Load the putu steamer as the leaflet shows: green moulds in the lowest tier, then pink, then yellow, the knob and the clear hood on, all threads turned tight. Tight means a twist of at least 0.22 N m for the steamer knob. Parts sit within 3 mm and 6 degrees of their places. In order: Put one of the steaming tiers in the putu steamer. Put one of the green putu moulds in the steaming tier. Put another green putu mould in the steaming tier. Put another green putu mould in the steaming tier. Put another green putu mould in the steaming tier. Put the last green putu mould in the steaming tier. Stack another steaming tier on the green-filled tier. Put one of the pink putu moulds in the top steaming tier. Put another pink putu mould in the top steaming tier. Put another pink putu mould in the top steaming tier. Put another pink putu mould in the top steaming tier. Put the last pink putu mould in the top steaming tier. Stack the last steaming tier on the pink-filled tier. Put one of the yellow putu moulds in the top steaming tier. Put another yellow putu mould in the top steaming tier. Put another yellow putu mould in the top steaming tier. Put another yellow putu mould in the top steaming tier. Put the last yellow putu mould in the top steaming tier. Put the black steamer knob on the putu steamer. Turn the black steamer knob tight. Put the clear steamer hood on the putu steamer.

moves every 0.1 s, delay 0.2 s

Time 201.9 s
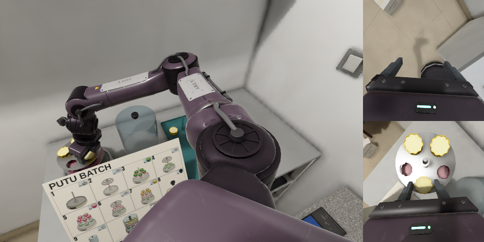C544 R410648350467594510530500595056e503561356 L360670220490599504540500592110e445622190 E434545

R507466505501502503500
R515459512502505505500
R524460519504509508500
R530465524505513510500
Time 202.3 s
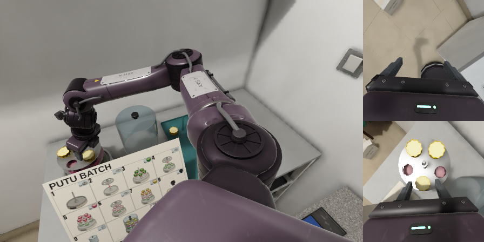C544 R411640351466593511531500595060e507559357 L360670220491599504540500592110e446622190 E434545

R534472529505515510500
R537478531505515509500
R539485531505515508500
R541491532505515507500
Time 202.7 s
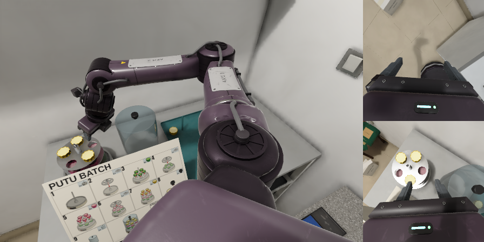C544 R423624363456587525548499588060e526555358 L360670220490599504540500592110e445622190 E434545

R542495532504515505500
R543498532504516504500
R544502531504516504500
R545505530504514503500e531499484
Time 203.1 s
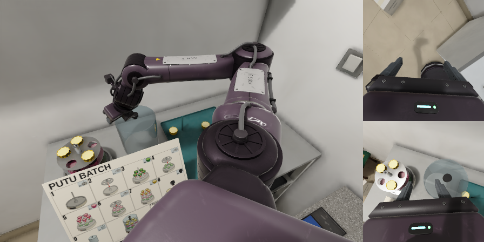C544 R441620378455580541567500574060e547554353 L359670220490599504540500592110e445622190 E434545

R545508529504514502500e526502484
R544510528503513502500e522500484
R544515526502512501500
R542520525502511501500
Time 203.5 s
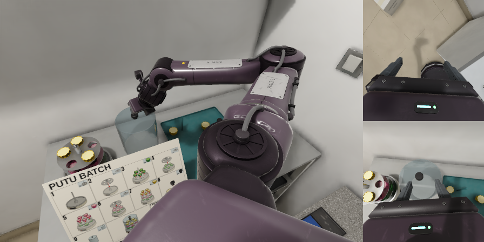C544 R461622392463575555583500556060e561554346 L359670220490599504540500592110e444622189 E434545

R538525525501510501500
R534531523501508500500
R527538519501506500500
R519543516500505500500
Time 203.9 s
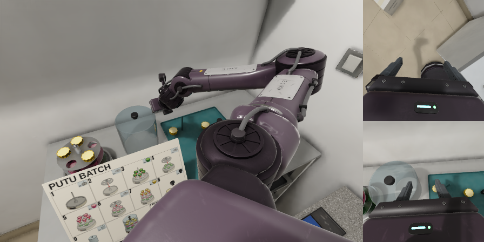C544 R479631404472573562591500541060e568552341 L359670220490599504540500592110e444622189 E434545

R512547514500503500500
R507549510500501500500
R504548506
R501545503
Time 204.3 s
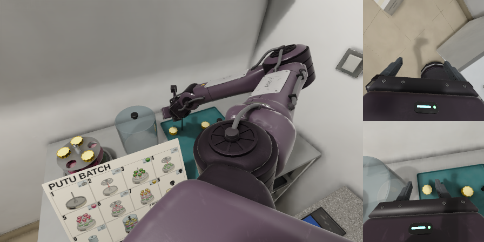C544 R488651413477573564594500534060e562552345 L359670220490599504540500592110e444622189 E434545

R500535501
R500522499
R500510498
hold
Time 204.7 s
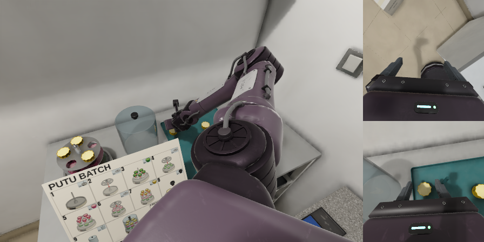C544 R489671415477573564594500534060e549557352 L359670219490599504540500592110e444622189 E434545

hold
hold
R501506499
R501514499
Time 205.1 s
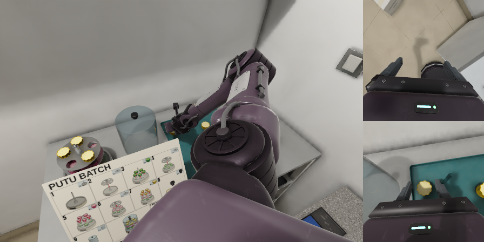C544 R489674415477573564594500534060e546559353 L359670220490599504540500592110e444622189 E434545

R500516498500501500500
R500514498
R501508498
R501501499
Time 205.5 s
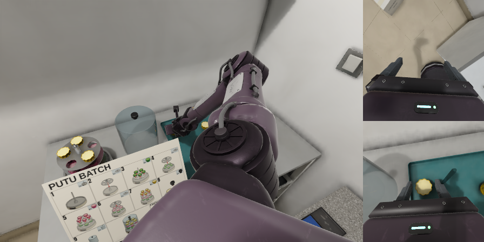C544 R489679415477573564594500533060e542561354 L359670220490599504540500592110e444622189 E434545

hold
R500498499500500500481
hold
hold
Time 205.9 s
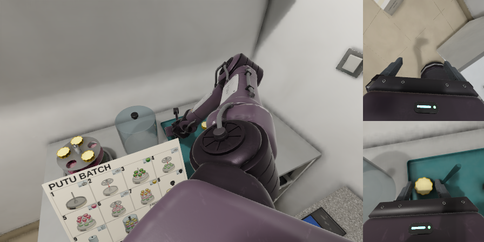C544 R489681415477573565594500533060e540563355 L359670220490599504540500592110e444622189 E434545

hold
hold
R501499498
R501497498
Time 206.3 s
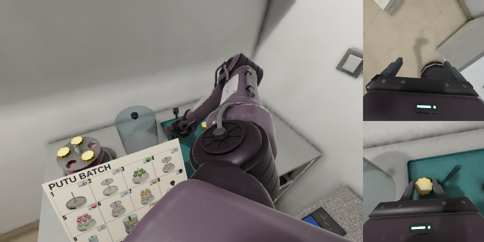C544 R489681415478573564594500533046e540563355 L359670220490599504540500592110e444622189 E434545

R501489498500500500494
R500478499
R500464498
R500454497
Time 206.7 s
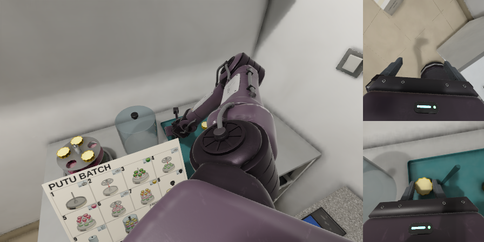C544 R489679415478573564594500533045e542561354 L359670219490599504540500592110e445622189 E434545

R498448496500498500500
R495447494500497500500
R492448492500496500500
R488449490500495500500
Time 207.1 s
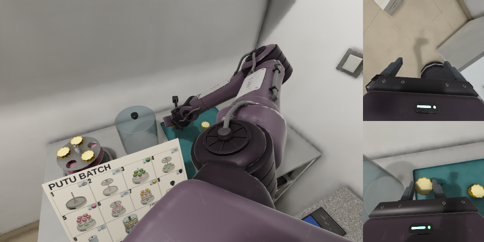C544 R488661414477573564594500534045e555554349 L359670219490599504540500592110e444622189 E434545

R482452487500493500500e516497488
R476455484500492500500e510503493
R469460482500491500500
R464466479500491500500
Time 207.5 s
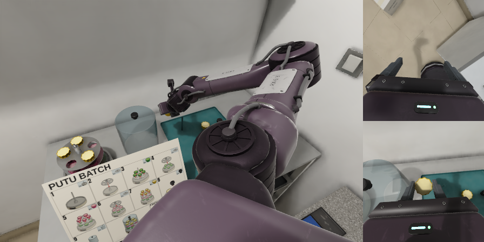C544 R484641411473573562592500540045e566550342 L359670220490599504540500592110e444622189 E434545

R459473477500490500500
R456478477500490500500
R454483475500490500500
R453488474500489500500
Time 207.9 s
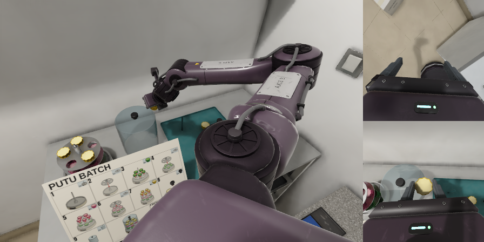C544 R467623401463573557584500554045e564551343 L359670220490599504540500592110e444622189 E434545

R453492474500489501500
R453495473500490501500
R454499473500491500500
R454503473501491500500
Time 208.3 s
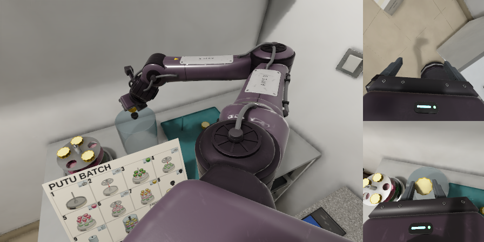C544 R446618391454573550574500568045e553553350 L359670220490599504540500592110e444622189 E434545

R455508472501492500500
R457514473500493500500
R460520474500495501500e458508505
R464526476500496501500
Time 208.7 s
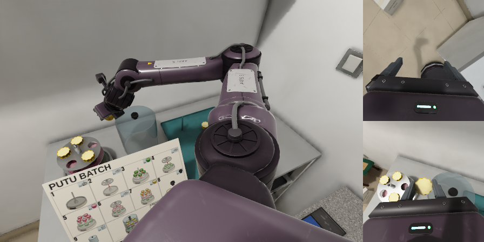C544 R425620379448573544564499577045e537557356 L359670220490599504540500592110e445622189 E434545

R472533480
R481538484500499500500
R490531491
R497522496
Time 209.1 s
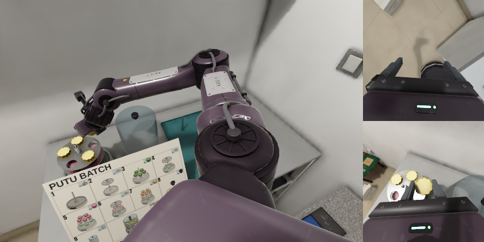C544 R409632369445573540559500581045e520561358 L360670220490599504540500592110e445622189 E434545

R501510499
hold
hold
hold
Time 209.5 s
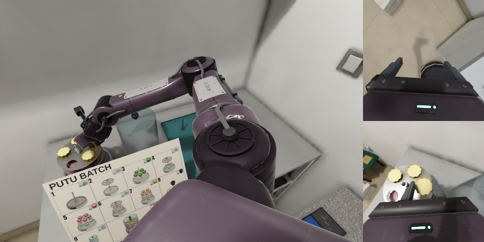C544 R406643367445573540559500581045e516565357 L360670220490599504540500592110e445622189 E434545

R500504499
R500509499
R501511499
R501510498500499500511
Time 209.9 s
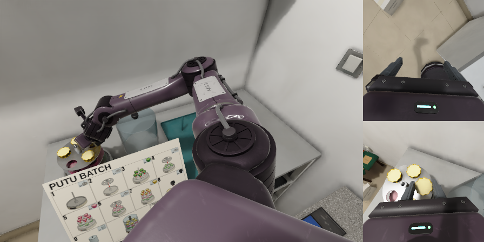C544 R406644367445573540559500581045e515565357 L360670220490599504540500592110e445622190 E434545

R501505498
hold
hold
hold
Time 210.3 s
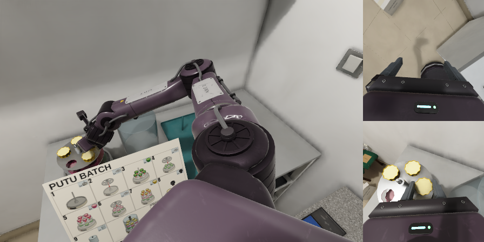C544 R406648367445573540558500581045e515566357 L360670220490599504540500592110e445622189 E434545

hold
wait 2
R501488499500500500504
R503477500
R512466504
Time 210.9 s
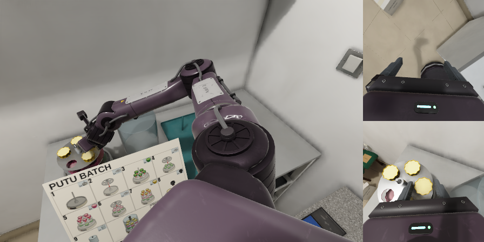C544 R406648367445573540558500581056e515567357 L360670220490599504540500592110e445622189 E434545

R523461510
R533464516500502500500
R542473521501503500500
R546483523501505500500
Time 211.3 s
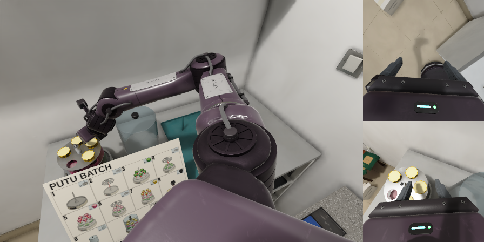C544 R411635369445573540558500581060e523562358 L360670220490599504540500592110e445622190 E434545

R548491524500506500500
R549497524499507499500
R550501524499508499500
R550504524499509499500
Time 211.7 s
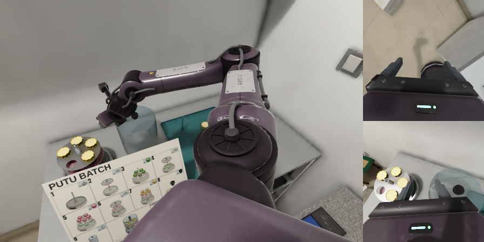C544 R431626380447573544564500577060e542556355 L359670220490599504540500592110e445622189 E434545

R550506524499510499500e528494485
R550507523498510498500e524496486
R550508522498510498500e522496485
R551510522498511498500
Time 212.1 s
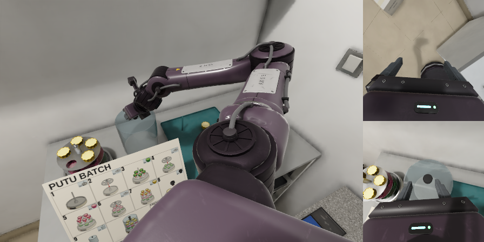C544 R453628391455575549574500568060e557552348 L359670220490599504540500592110e444622189 E434545

R551511522498511498500
R550512520498511498500
R550513520498511499500
R550515519497510499500e510497491
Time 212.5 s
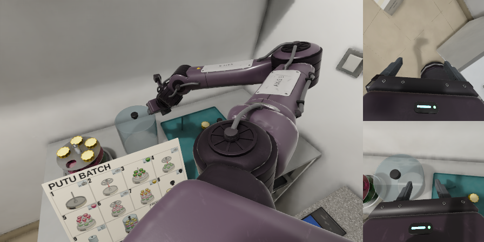C544 R475633402466578553584500555060e566549342 L359669220490599504540500592110e444622190 E434545

R550515520497509498500e508501493
R549517519497508498500
R548519518497508499500
R547521517498507499500
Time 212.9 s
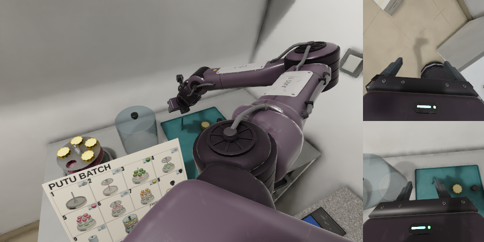C544 R498640412476581554591500541060e571548337 L359670220490599504540500592110e444622189 E434545

R546524516498506499500
R543529515498504499500
R538534513498503499500
R531539510e483513516
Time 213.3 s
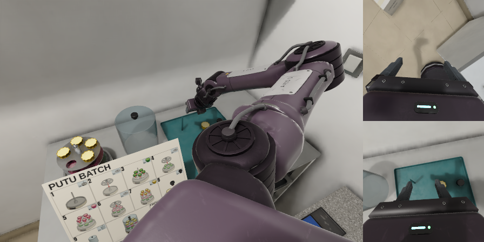C544 R518650420483583553595500531060e571547337 L359670220490599504540500592110e444622189 E434545

R524540507499501500500
R513532503
R505522500
R501510498
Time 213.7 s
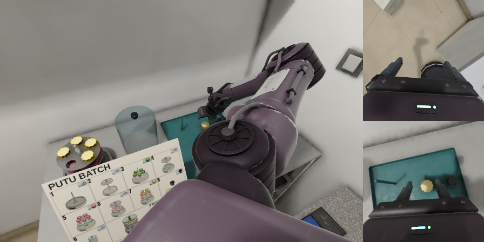C544 R532667425485585551596500528060e564552343 L359670220490599504540500592110e444622189 E434545

hold
hold
hold
hold
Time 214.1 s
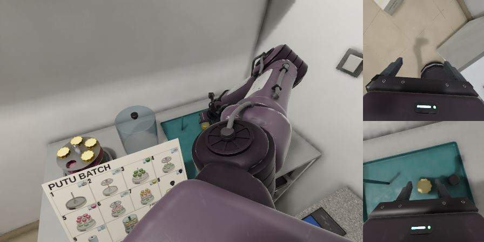C544 R534674426485585551596500528060e559554346 L359670219490599504540500592110e444622189 E434545

hold
R500500499
hold
hold
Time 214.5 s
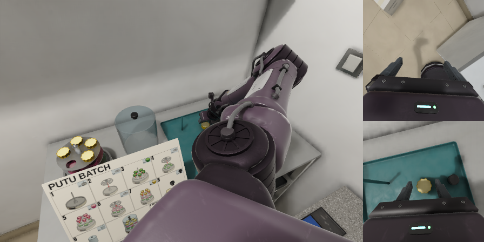C544 R534674426485585551596500528060e559554347 L359670220490599504540500592110e444622189 E434545

hold
R500506499501501500500e488502508
R500514499e480506513
R500516499500502500500e480509511
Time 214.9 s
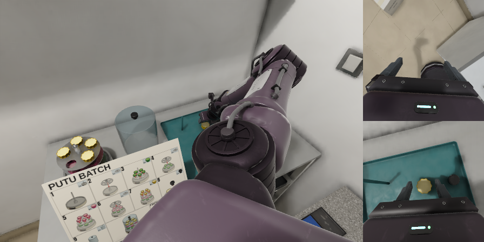C544 R534674426485585551596500527060e559554347 L359670220490599504540500592110e444622189 E434545

R501514499
R501507498
hold
R501498498
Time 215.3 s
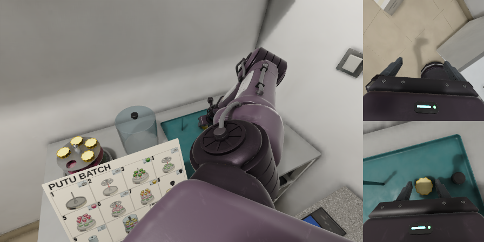C544 R534682426486585551597500525060e551557351 L359670219490599504540500592110e444622189 E434545

R500499499500500500481
R500499499
hold
hold
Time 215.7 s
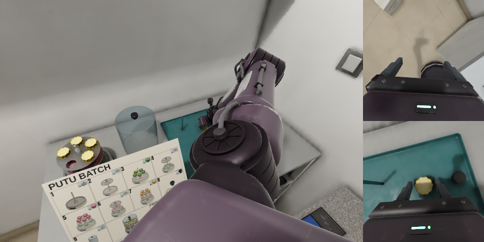C544 R534682426486585551597500525060e550557351 L359670220490599504540500592110e444622189 E434545

hold
hold
R500497499
R500489499500500500494
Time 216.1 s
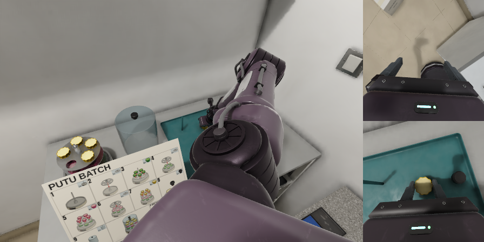C544 R534682426486585551597500525046e551557351 L359670219490599504540500592110e444622189 E434545

R499479498e513487494 Le498499501
R494467495
R488458492
R478455488500499500500
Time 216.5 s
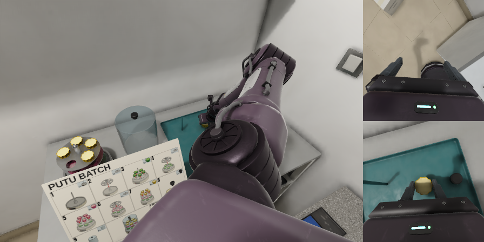C544 R533675425487585551597500525046e554554349 L359670219490599504540500592110e444622189 E434545

R472458485500498500500
R467462484500497500500
R463466482500496500500
R461469480500494500500
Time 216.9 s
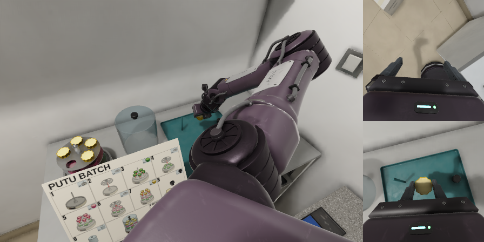C544 R524659421486585551596500527046e565545342 L359670220490599504540500592110e444622189 E434545

R461471479500493500500
R460473478500493501500e502503499
R458476478500493501500
R457478478500492500500
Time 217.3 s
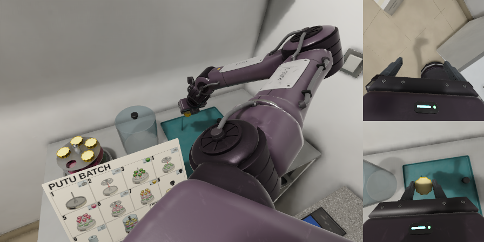C544 R505643412481585550593499536046e568541339 L359670220490599504540500592110e444622189 E434545

R456480476500491500500
R456481475500490500500
R456482475500490500500
R456484474499490500500
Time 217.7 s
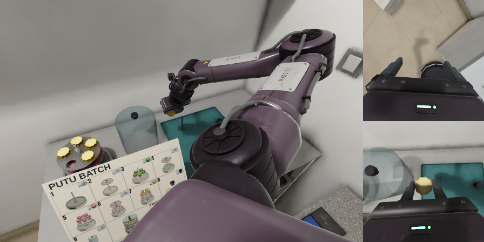C544 R486634402475584547588500548046e567543340 L359670220490599504540500592110e444622189 E434545

R456485473500489500500
R456487473500489500500
R456488472500490500500
R455489471500490500500
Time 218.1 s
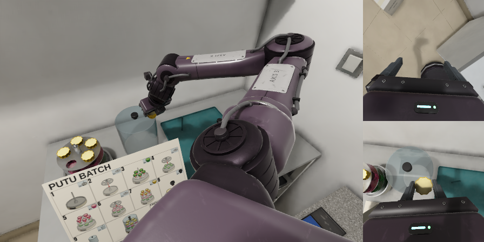C544 R466627390467585542579499562046e561547345 L359670220490599504540500592110e444622189 E434545

R455491471500489500500
R456492471500490501500
R457493470500491501500
R457494470500491500500
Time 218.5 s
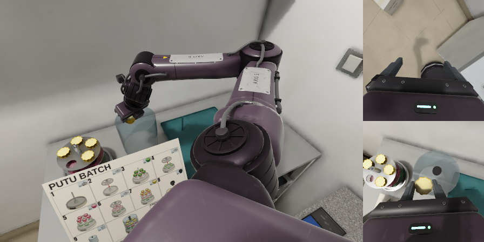C544 R446623378461585536568500574046e549553352 L359670220490599504540500592110e444622189 E434545

R456496469500491500500e456513509
R456499469500492500500
R457500470501492500500
R458504469500493500500
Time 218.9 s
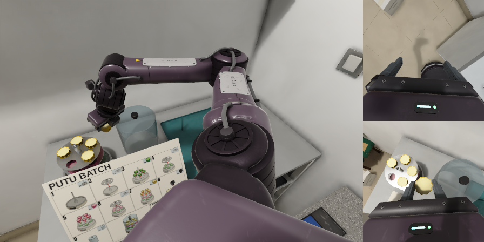C544 R428622367457585531558500581046e532559357 L359670220490599504540500592110e444622189 E434545

R459508469500494501500
R461516471500495501500
R464523473500497500500
R471531478500498500500
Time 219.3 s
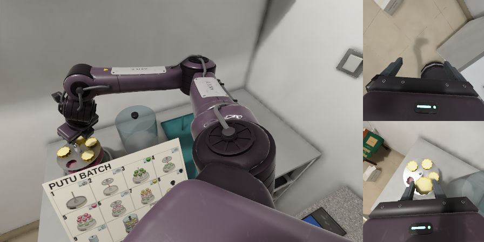C544 R407625352453585526548500588046e513564357 L360670220490599504540500592110e445622190 E434545

R479535483
R489530490501499501500
R497520496
R502510499
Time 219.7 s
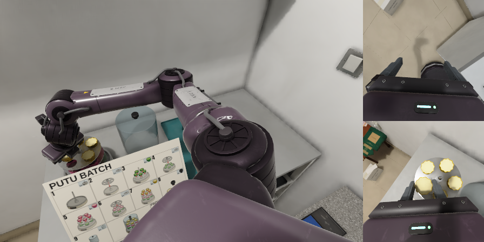C544 R395639343453585524546500589046e499571353 L360670220490599504540500592110e445622190 E434545

R502502500
hold
hold
R501504499
